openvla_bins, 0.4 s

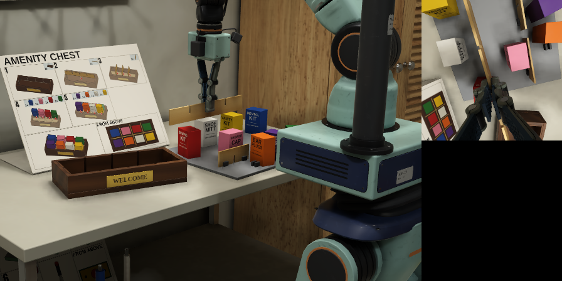R -8 -93 1798, -2 96 28, 73 21 -66, 3. Base. Camera 1389, 2 -96 -26

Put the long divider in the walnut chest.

76 141 76 127 148 134 1 128 128 128
